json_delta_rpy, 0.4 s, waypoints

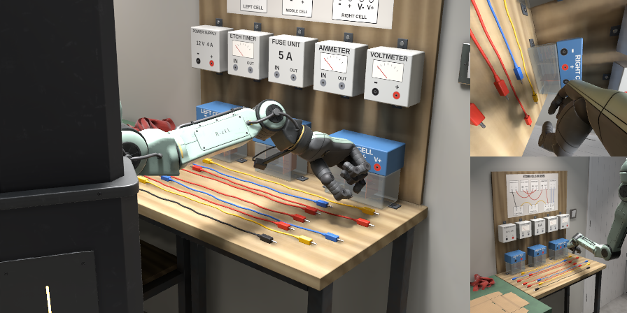R 179 -636 67, -59 -41 -70, 55 -84 3, 8, tips 22 37 129, 24 76 130, 8 52 90, -13 48 80. Base. Camera -955 -41 592, 91 -26 -33, -27 -96 0

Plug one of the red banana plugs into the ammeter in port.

{"arm": {"position": {"x": -16.3, "y": -16.5, "z": -55.4}, "rotation": {"roll": 0.0, "pitch": 0.0, "yaw": -0.5}, "thumb": {"thumb_x": -0.1, "thumb_y": -0.8, "thumb_z": -0.5}, "index": {"index_x": -0.8, "index_y": -0.1, "index_z": 0.3}, "middle": {"middle_x": 0.0, "middle_y": 0.0, "middle_z": 0.5}, "ring": {"ring_x": -0.5, "ring_y": 0.0, "ring_z": 0.0}}, "base": {"forward": -0.1, "left": 0.0, "turn_left": 0.0}}
